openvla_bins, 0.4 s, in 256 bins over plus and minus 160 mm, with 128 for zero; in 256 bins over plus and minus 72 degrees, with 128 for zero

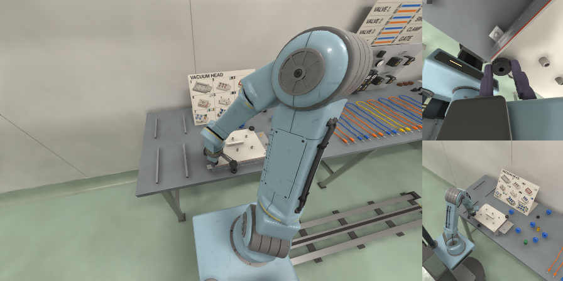R 12 104 637, 0 66 75, 42 -68 60, 29. Base. Camera 625, 0 -66 -75

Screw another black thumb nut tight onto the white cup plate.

122 124 132 128 183 189 74 128 128 128
